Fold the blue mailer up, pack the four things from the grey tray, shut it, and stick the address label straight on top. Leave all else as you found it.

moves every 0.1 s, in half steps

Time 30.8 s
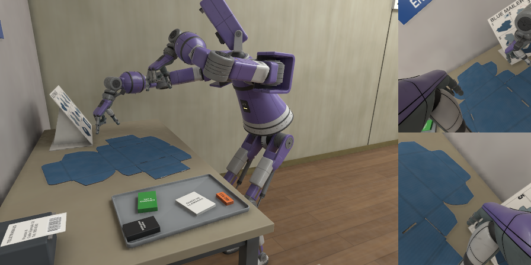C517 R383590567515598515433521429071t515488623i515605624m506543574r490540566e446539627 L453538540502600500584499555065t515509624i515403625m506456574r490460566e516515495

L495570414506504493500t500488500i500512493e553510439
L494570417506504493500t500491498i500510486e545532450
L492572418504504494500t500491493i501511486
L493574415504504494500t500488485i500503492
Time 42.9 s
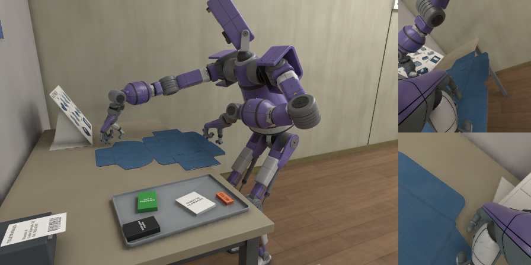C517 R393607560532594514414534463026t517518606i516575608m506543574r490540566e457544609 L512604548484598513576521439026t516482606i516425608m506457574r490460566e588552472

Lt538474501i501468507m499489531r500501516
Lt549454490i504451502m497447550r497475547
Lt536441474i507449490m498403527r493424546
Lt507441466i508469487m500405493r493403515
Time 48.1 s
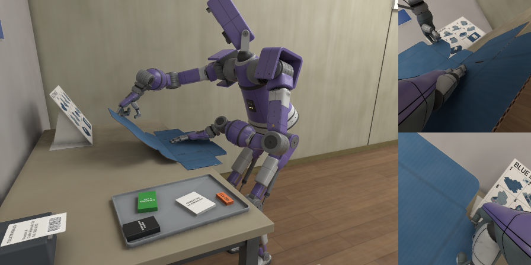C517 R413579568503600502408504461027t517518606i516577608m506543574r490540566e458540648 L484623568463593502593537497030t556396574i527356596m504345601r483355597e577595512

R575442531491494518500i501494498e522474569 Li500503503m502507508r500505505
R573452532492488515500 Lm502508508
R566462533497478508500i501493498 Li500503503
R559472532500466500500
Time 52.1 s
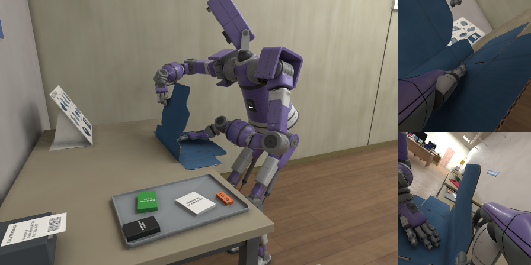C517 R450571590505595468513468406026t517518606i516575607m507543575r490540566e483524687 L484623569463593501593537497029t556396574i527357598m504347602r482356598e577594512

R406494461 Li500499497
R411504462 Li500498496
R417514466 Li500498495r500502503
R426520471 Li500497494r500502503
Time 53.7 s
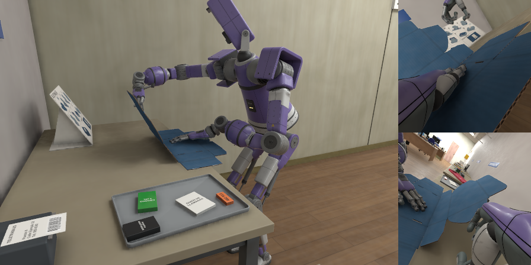C517 R421577603504597475516475405026t517518606i516575607m507543575r490540566e473530677 L484623569464593501593536497030t556396574i527356596m505346601r482355597e577595512

R569482571509494500500
R544488546506496499500 Li500502502
hold
R500500500 Li500502503
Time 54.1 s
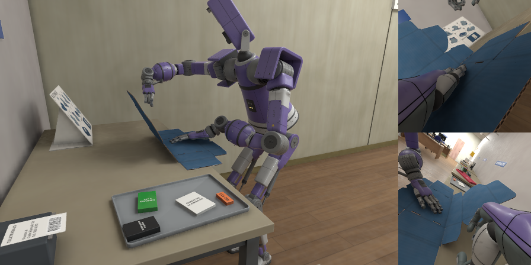C517 R431575613503598480518479404026t517518606i516575607m507543575r490540566e481525685 L484623569464593501593536497030t556396574i527356596m504346601r482355597e577595512

Lr500503503
hold
Lr500503503
Li501501502m501512512r500503504
R497502499
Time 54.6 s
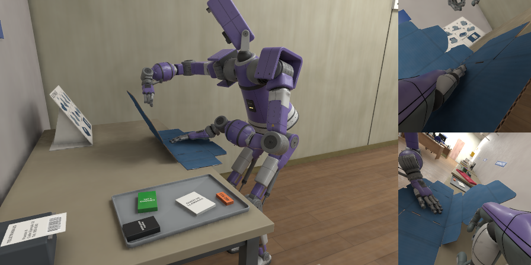C517 R431575613504598480519479404026t517518606i516575607m507543575r490540566e481525685 L484623569464593501593536497030t556396574i527356597m504347602r482355597e577595512

Li501501501
Lr500503503
Li500501501
hold
Rt500500502i500501503
Rt502496509i499508511 Li500501501r499502503
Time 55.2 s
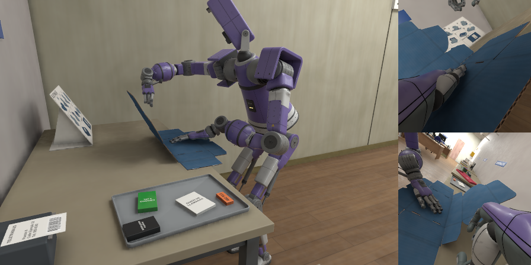C517 R430575613504598480519479404026t517518607i516575608m507543575r490540566e481525685 L484623569463593501593537497030t556396574i527356597m505347602r483355598e577595512

Rt501487515i498519516
Rt498477514i499523512
Rt498477507i501517505 Li500502501r499502502
Rt501485501i501507501
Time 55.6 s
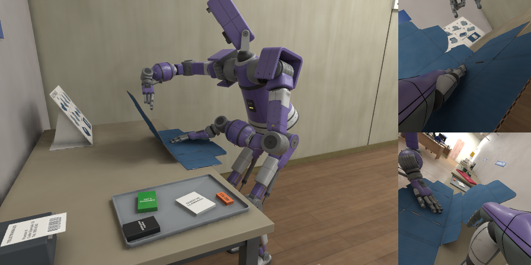C517 R430575613504598480519479404061t516496624i515601624m507543575r490540566e481525685 L484623569463593501593537497030t556396574i527356597m505347602r482355598e577595512

Rt500492500i501505500
Rt499496500 Li500503503r500501501
Rt498498500i500502500 Li500502502m500512512r500502501
hold
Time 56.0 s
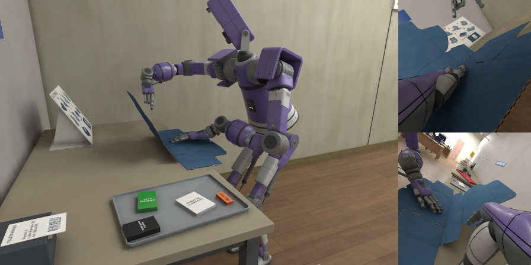C517 R430575613504598480519479404072t516487623i516606624m507543575r490540566e481525685 L484623569464593501593537497029t556396574i527357596m505346602r482355597e577595512

Rt499502501i499495502 L502514499i500502502r500502502
Rt499505501i499495501 L502498499i500501502r500503504e485494492
R501500497i500495501 L502476499e478492491
R521504470503498501500t500507501i500496500 L502458499r500501501e475492490
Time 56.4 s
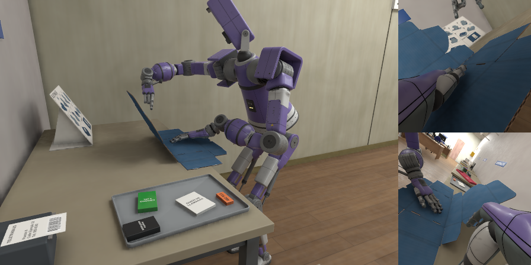C517 R430575613504598480519479404064t515492624i515599625m507543575r490540566e481525685 L484621568465594501594535497027t556396574i527358598m505351607r482358600e575594511

R548508437507496501500t500507501i500494501m500500499r500500499 L504450500i500499499m500509509r500498498
R565508414510494502500t500502500i500499500r500499500 L535462494501508502500m500499499
R567510413511494504500t500501500 L574486489502520510500m500491491r500498498
R568510410511494504500 L603504484505526515500m500489489
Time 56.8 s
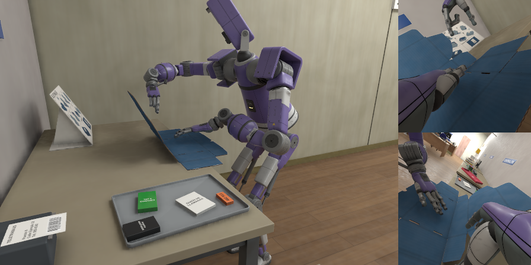C517 R440577600503599485522485404058t515497625i515596626m507543574r490540566e478526683 L489613568465594503593535494024t556396574i527357597m505357612r482356598e580592506

R569510412510494502500 L608506484505526515500m500493493e617450433
R570510409510494502500r500501500e460516457 L609506486505526515500m500497496
R566510411510494502500e455516446 L604506486505526515500
R568510410510494502500e450514437 L608506484505526515500
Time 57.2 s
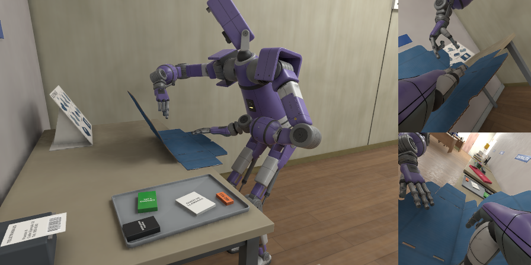C517 R455579580501600494527494404058t515497625i515597625m507543574r490540566e470530674 L513614565455588514585547476029t556396574i527357597m505347602r482355597e604580494

R569512412510494502500 L606508485505526515500
R551514434507496501500 L585506488503522512500
R529522462503498501500 L561508493503516507500
R515530480 L542508495503512507500
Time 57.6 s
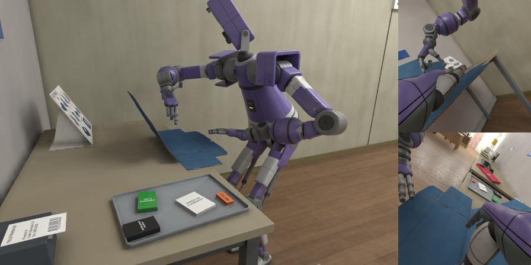C517 R466582566500600499530499405058t515497625i515597625m507543574r490541566e462533662 L530615563450583524576555466029t556396574i527357597m505347602r482355597e623566491

R512530483500500500500 L539508495502512508500e544472513
R511534481503498501500 L539514495501510506500e534476511
R509560482 L530542497501506502500e508494503
R507588486 L518570500500504500500e482518500
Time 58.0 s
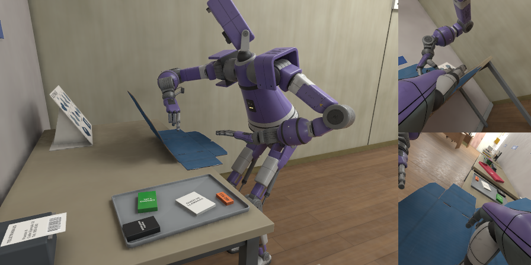C517 R468588563500600500530500405058t515497625i515597625m507543574r490541566e461537658 L538617562449581528571559461029t556396574i527357597m505347602r482355597e629562493

R505588491 L500584504e466540503
R504574494 L485582505e460550510
R501552497 L452548505e466552521
R500540500 L427518506e472550529
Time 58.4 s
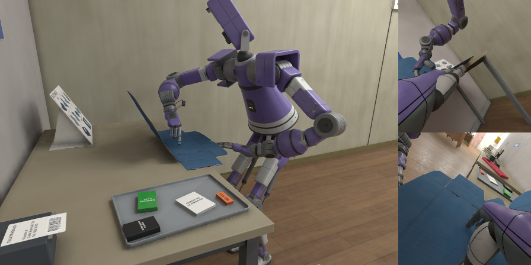C517 R469605561500600500531500405058t515497625i515597625m507543574r490541566e461543655 L536634563449581529570559460029t556396574i527357597m505347602r482355597e622572495

R498522501 L444500502e486532522
R499514503 Le496514511
hold
hold
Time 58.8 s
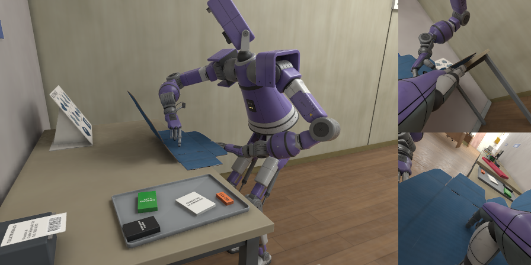C517 R469607561500600500531500405058t515496624i515596626m507543574r490541566e461544655 L527634564449581529571559460029t556396574i527357597m505347602r482355597e620576498

L507476501500502500500
L512452503500504500500e545484521
L509442500499508498500e566492551
L502446495498508496500e562500566
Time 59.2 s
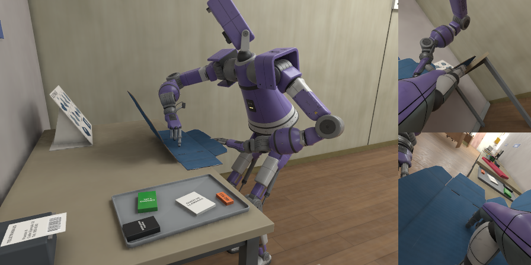C517 R469607561500600500531500405059t515496624i515596626m507543574r490541566e461544655 L529628564450581529570558459029t556396574i527357597m505348603r482356599e628574503

L492446488497510495500e541504554
L482442480495510494500r501497497e514508529
L471442476493512494500e488514503
Rt499502500i499502499 L460446472493512494500e467520487
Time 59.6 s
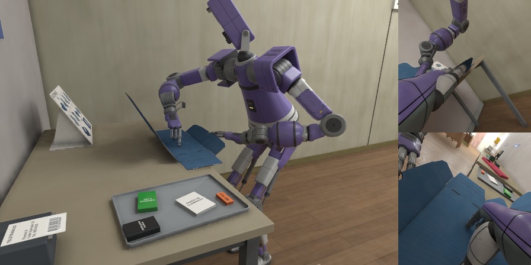C517 R469607560500600500531500405059t515496624i515596626m507543574r490541566e461544655 L528618561457585531570553452029t556396574i527357597m505347602r484361604e632576510

L451452468492512493500r499493492
L444464467492510493500r497492491
Ri501501500 L440474467491506491500r496491490
Rt501502501 L435486466490502487500r495491490
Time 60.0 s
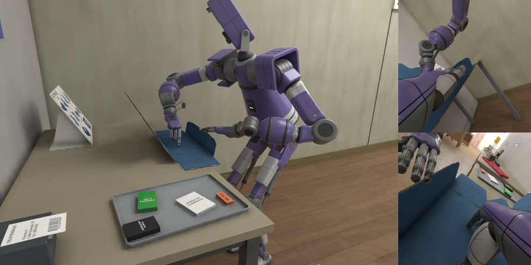C517 R469607561499600500530500405059t513496624i513598625m507543574r490541566e461544655 L520610555465589529568546443029t556396574i527357597m505347602r487361604e621582507

Ri502500501 L435502466485500483500r494491490e412536487
L439520469483498479500r494491489e412530487
Rt502502500i502500501 L452528474484498481500r493494492
Ri503500500 L471520485490498487500
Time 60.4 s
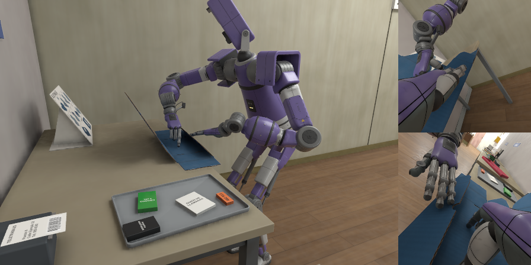C517 R469607560499600500530500405059t514497625i514597625m507543574r490541566e461544655 L509612549477595520573530438029t556396574i527357597m505347602r486351593e605588505

Ri502498501 L492502497499498498500r493499498
Rt502507501i502492501m500500498r500500498 L513488509508498507500r492501500
Ri501492501m500500497r500500497 L527480516513498514500r492502501
Rt502506501i501493501m500500497r500500497 L536480520514498515500r493502500
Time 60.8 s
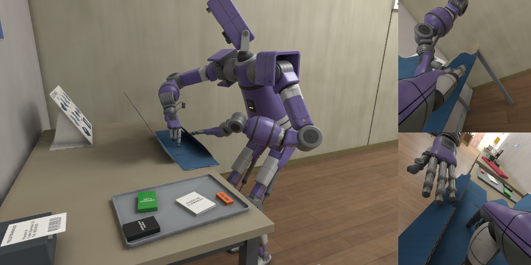C517 R469607560499600500530500405059t513496624i514597625m507543572r490541564e461544655 L510611550474594522572534439029t556396574i527357597m505346602r481351591e609587505

Rt502505501i501495501m500500497r500500497 L541488521513498514500r495502502
Rt502504501i501496501m500500497 L544500523512498512500r497504504
Rt502503501i501497501m500500499 L542510524511496510500r498502503
Rm500500501 L542518527509494509500r499504504e558468510
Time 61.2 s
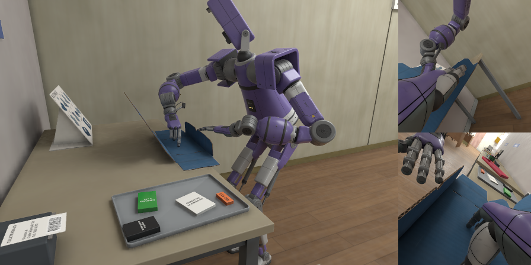C517 R469607560499600500530500405059t513496624i514597625m507544569r490541562e461544655 L518609554466589528569545443029t556396574i527357597m505347602r478354594e622581507

Rr500500501 L542520518505494506500r499501501e548466504
Rm500500502r500500502 L538514495498500501500r503501502
Rt502504501i502496501r500500501 L536502468493508494500r505501502
Rt502505501i502495501m500500499 L533490440488518488500r504500502
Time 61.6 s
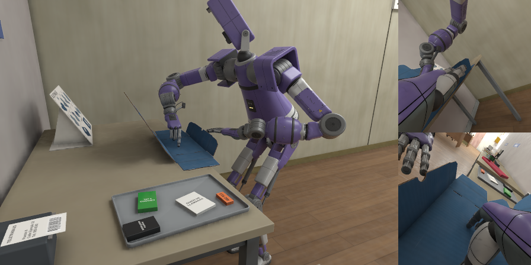C517 R469607560499600500530500405059t513496624i514597625m507543571r490541563e461544655 L527612554463588529568547443029t556396574i527357597m505347602r480356597e630573504

Rr500500499 L533482420483524484500r502499500
Rt502506501i501494501m500500498r500501498 L533480411480526481500
Rm500500498 L535478410478526482500
Ri501495501 L535478410478526482500
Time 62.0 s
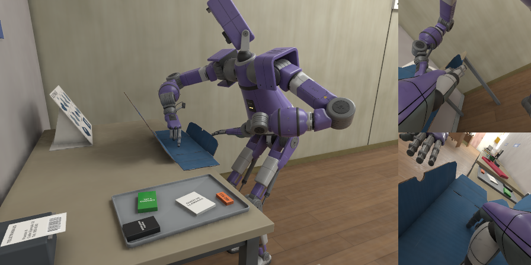C517 R469607560499600500530500405059t513496624i514597625m507544569r490541561e461544655 L534609539477595523562533429029t556396574i527357597m505347602r482355597e627555487

Rt502505501 L534480413481526483500
L532480414481526483500
Ri501496501m500500501 L528482425483522484500
L515490457490512489500
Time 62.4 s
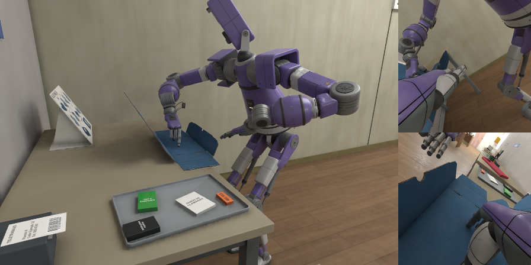C517 R469607560499600500530500405059t513496624i514597625m507544568r490542561e461544655 L542604519493599510549513414029t556396574i527357597m505347602r482355597e625541480

hold
Ri501495501
hold
Rt501506501i501494501m500500499
hold
Rr500500499
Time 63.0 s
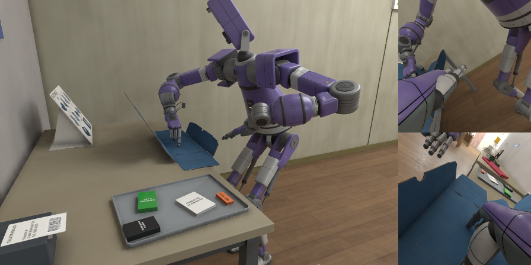C517 R469607560499600500530500405059t513496624i514597625m507544568r490542561e461544655 L543604518495599509548511413029t556396574i527357597m505347602r482355597e625541480

L497502499
hold
Rt501505501i501495501
Ri501496501m500500501r500500501
hold
Lt507505503i498503504m499504505r500501501
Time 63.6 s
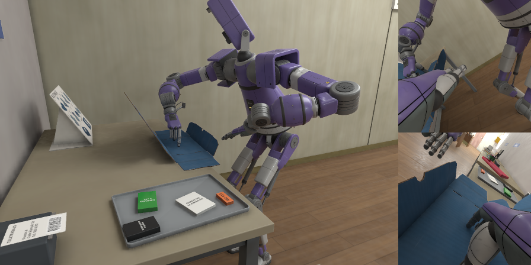C517 R469607560499600500530500405059t513496624i514597625m507544569r490542561e461544655 L543604518495599509548511413029t556396574i527357597m505347602r482355597e624542480

Lt522527516i495513513m499536522r501516513
Lt517556535i491524521m499586514r503561523
Lt488581544i491532521m502596477r506595494
Lt443589532i494523513m503565450r507581454
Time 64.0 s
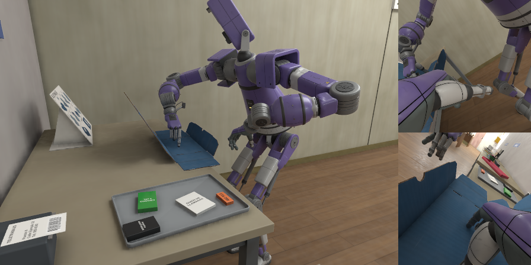C517 R469607560499600500530500405059t513496624i514597625m507544569r490542561e461544655 L543604518495599509548511413033t565465618i517387621m505447602r491439609e624542480

Lt445562514i498514506r499539452
Lt464529500r501507472
Lt486511497m500501496r501500492
Lr501500496
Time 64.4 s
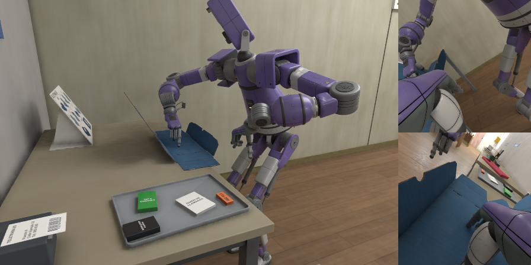C517 R469607560499600500530500405059t513496624i514597625m507544569r490542561e461544655 L543604518495599509548511413068t516510623i516399625m506456575r490459567e624542480

hold
Rt501506501i501494501
Ri501493501m500500499r500500499
hold
Ri501494501m500500498
hold
Rt502505501i501495501
Rm500500501
Rt502504501i501496501r500500501
Rm500500502
hold
Rt501505501i501495501
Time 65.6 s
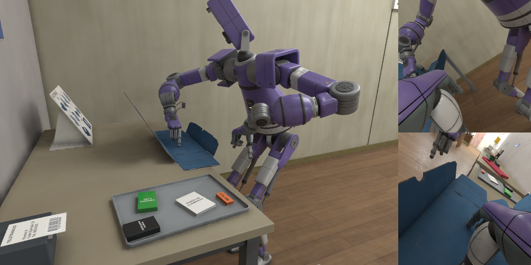C517 R469607560499600500530500405059t514496625i514597625m507544568r490542560e461544655 L543604518495599509548511413070t515512623i516399625m506456575r490459566e624542480

Rt501507501i501493501m500500499
Rr500500499
Rm500501498r500500498
hold
Ri501494501
Rt501505500i501495501
Rm500499501r500500501
Rt501504501i501496501
Rt501503501i500497501m500499502r500500502
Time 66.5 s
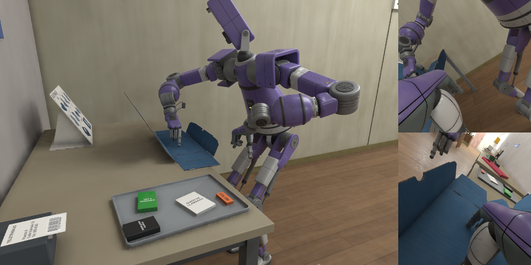C517 R469607560500600500530500405059t514496624i515597625m507544568r490542560e461544655 L543604518495599509548511413070t515512623i516399625m506456575r490459566e624542480

Rm500500502r500499502 L481496489495504498500
Rt501502500i500498500m500500503r500499502 L449486467485508492500e450596506
Rt501504501i501497501 L423488455480508490500e413614504
Rt501505501i501495501m499500500 L415500461480506490500
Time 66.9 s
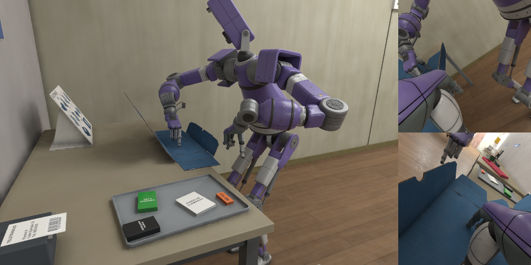C517 R469607560500600500531500405059t514496624i514597625m507543571r490541562e461544655 L532602511500600500545500410070t515512623i516399625m506456575r490459566e615557481

Rt501504501i501496501m500500499 L420512472488504493500
Rt501505501 L425512478494504496500
Rt501506501i501494501m500500499r500501499 L430506482
Rm500500498r500501498 L434494487
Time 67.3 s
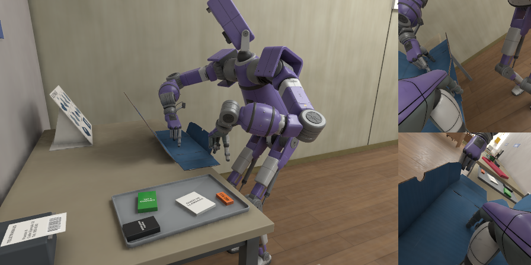C517 R469607560500600500530500405059t514496624i514597625m506543569r490541562e461544655 L517604507503600496542495409070t515512623i516399625m506456575r490459566e597567481

L435486493i499495498
L436482504i499494498
Rr500500499 L438484518i499493497
L442486532
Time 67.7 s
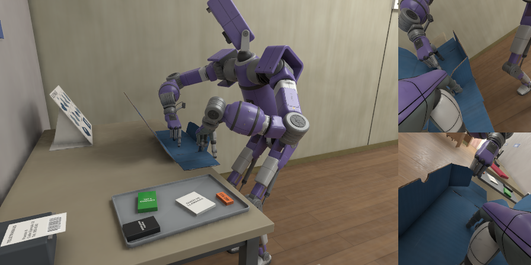C517 R469607560500600500530500405059t514496624i514597625m506543568r490542560e461544655 L506601507503600495542495409071t515512623i516396624m506456575r490459566e582570482

Ri501495501 L447488543i499495498
L459492553
L473498559
Rr500500501 L484504565i499496498
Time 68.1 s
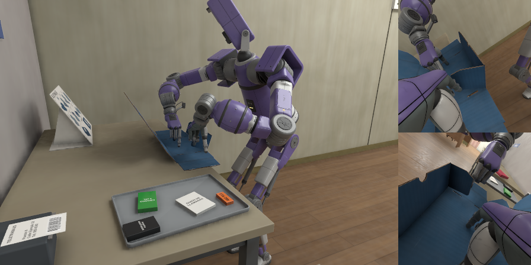C517 R469607560500600500530500405059t514496624i515597625m506543568r490542560e461544655 L497599519503600495542495410073t515512623i515392623m506456575r490459566e572572485

L496508566i500498499
L509512565
L521516559
L532518549
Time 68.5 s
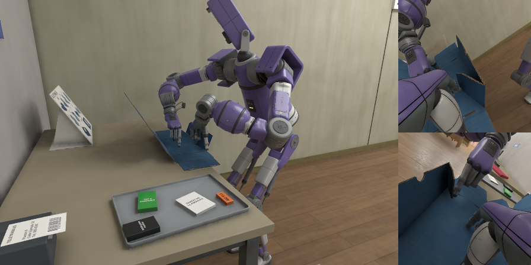C517 R469607560500600500530500405059t514496624i515597625m506543568r490542561e461544655 L500602532502600495542495410072t515512623i514394624m506456575r490459566e571576488

L531516536i501497499
L517508516
L497496495500490500500
L484484472500476500500
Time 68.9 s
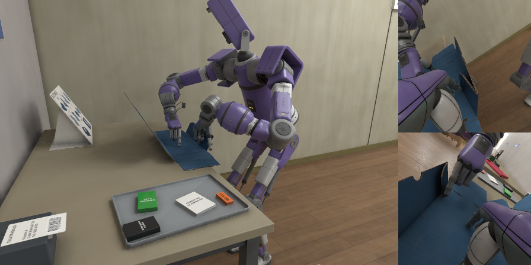C517 R469607560500600500530500405059t514496624i515597625m506543568r490542561e461544655 L502602534502600495547495412073t515512623i515392623m506456575r490459566e574578489

L480478450500472500500
L484478430500480500500i501500500
L498484417500490500500i500502500
L516492408500496500500i500502501
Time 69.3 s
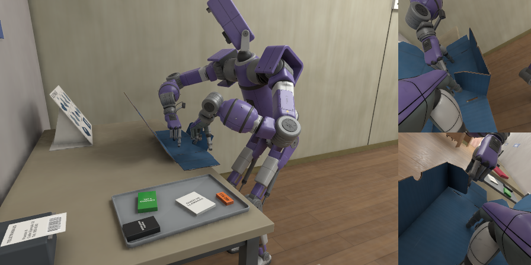C517 R469607560500600500530500405059t514496624i515597625m506543568r490542561e461544655 L501598520503600496558495418071t515512623i516396624m506456575r490459566e577574485

L522500425
L514500460
hold
L498500501
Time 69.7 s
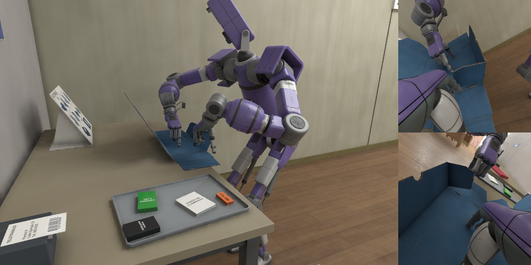C517 R469607560500600500530500405059t514496624i515597625m506543568r490542561e461544655 L503598512503600496558495419072t515512623i515395624m506456575r490459566e583571483

hold
L497502493500498500500
L486508462503492501500
L474512426504484503500
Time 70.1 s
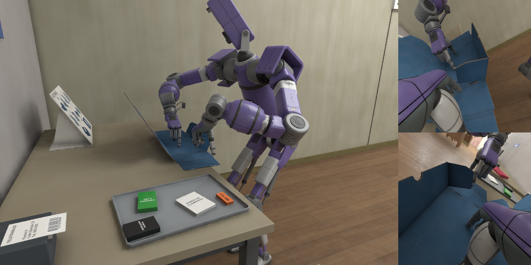C517 R469607560499600500530500405059t514497624i515597625m506543568r490542561e461544655 L502599507502600497561496421072t515512623i515395624m506456575r490459566e583571483

L466516405504480505500
L462514410504480505500
L448514423504484503500
Rt501505501 L432512437501490502500
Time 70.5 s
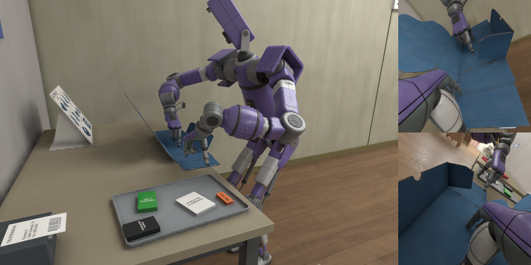C517 R469607560499600500530500405059t514497624i515597625m506543568r490542561e461544655 L492602490500600501570500429072t515512623i515395624m506456575r490459566e579570482

L418510453
L415508470
Rt501506501 L436514504
Ri501494501 L466520536
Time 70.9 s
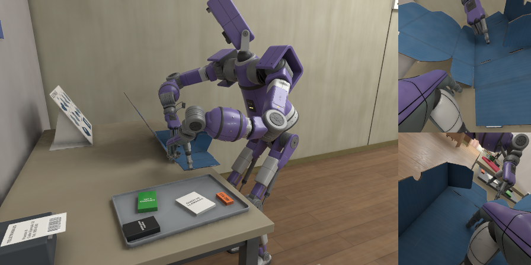C517 R469607560500600500530500405059t514496625i515597625m506543568r490542561e461544655 L479604485500600501571500430072t515512623i515395624m506456575r490459566e563568484

Rr500500499 L499514549498498501500
Rm500501499 L519498544
L534484544499498498500
Ri500497501 L541474545498496496500i502493498
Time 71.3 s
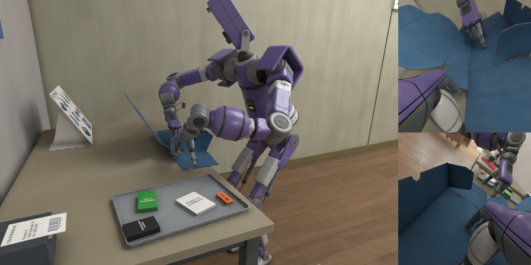C517 R469607561500600499530499405058t515496625i515594626m506544567r490542560e461544655 L483603494500600499573499432069t515512623i513401626m506456575r490459566e568570484

Rt500504500i500499500m500500501r500500501 L540472552498496496500i503491497
Ri501500500 L536472558498496496500i503490497
Rt500505500i501499500m500499502 L526478563497496495500i503491497
Rt500504501i501500501r500500501 L514482566497494495500
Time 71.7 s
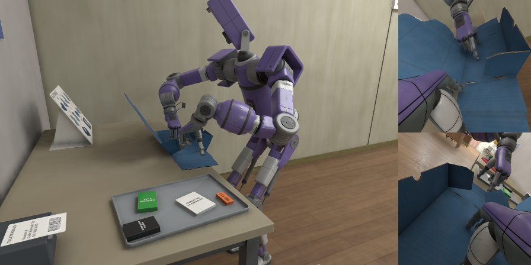C517 R469607561500600499530499405057t515496624i514594626m506544569r490542561e461544655 L489597506502600497576496435073t515512623i516392623m506456575r490459566e574571484

Rt500503501i501500500 L502488570498492496500i501496498
Rm500500501r500499502 L492494568499490498500
Rm500500502 L481502567499488498500i501498499
Rt500502500i501501500r500499502 L470510563500488500500i500497499
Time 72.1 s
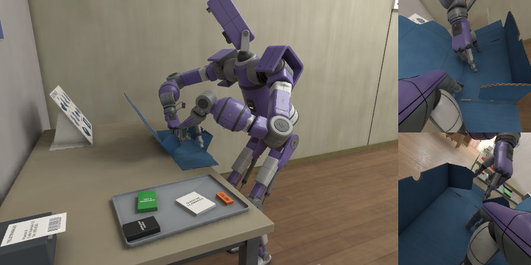C517 R469607561500600499530499405057t515496624i515594625m506543570r490541563e461544655 L487597520504600497581495441072t515512623i516394624m506456575r490459566e570574487

Rm500500502 L460516550500486500500
L454522539502486499500
Rr500500501 L449526528500488500500e462524540
Rt500501500m500500501 L452528520500490500500e466530549
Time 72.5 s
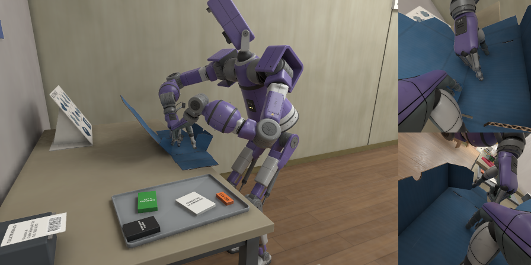C517 R469607561500600499530499405057t515497624i515595626m506543572r490540564e461544655 L478601528505600497586495449073t515512623i516392623m506456575r490459566e562578494

L468520513500492500500i499500500e478524537
L492504502500498500500
Ri500501500r500500501 L528482484501506502500i499501500
L553468468501514502500i499502500
